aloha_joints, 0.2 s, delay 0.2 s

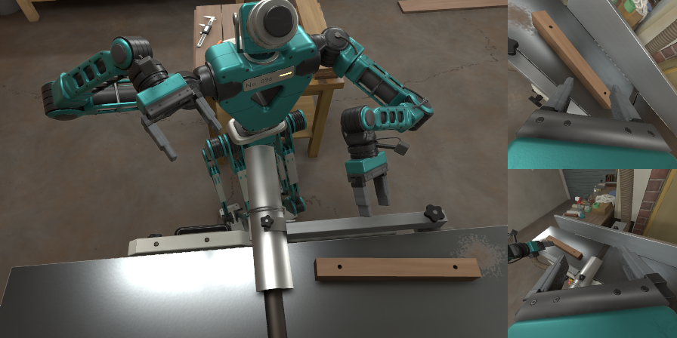R joints 28 100 33 131 -75 70 34, 345 -268 1243, 87 27 -42, 32 -95 4, 94. L joints 73 28 -57 116 -144 99 88, 530 87 1027, 77 -7 -63, 21 -91 36, 68. Torso joints 122. Camera 763 -307 1769, -50 19 -84, 38 93 -1
[1.268, 0.494, -0.989, 2.030, -2.505, 1.729, 1.528, 0.72, 0.483, 1.750, 0.579, 2.287, -1.309, 1.229, 0.593, 1.00, 0.122]

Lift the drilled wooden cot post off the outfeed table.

[1.394, 0.351, -1.222, 1.802, -2.557, 1.824, 1.799, 0.72, 0.483, 1.750, 0.579, 2.286, -1.308, 1.229, 0.592, 1.00, 0.122]
